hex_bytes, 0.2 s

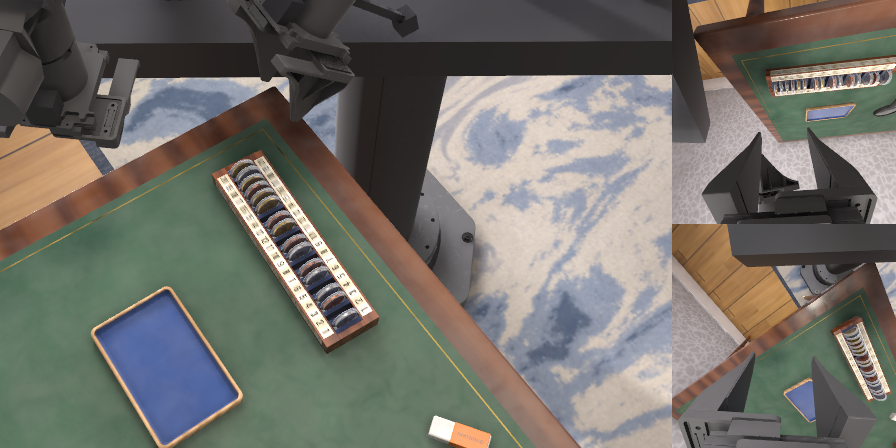R -240 704 548, -1 100 2, 100 1 -9, 75. L -34 709 567, -56 75 -36, 53 0 -85, 60. Camera 858, 3 87 50, 100 -3 0

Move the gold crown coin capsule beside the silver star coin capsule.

done
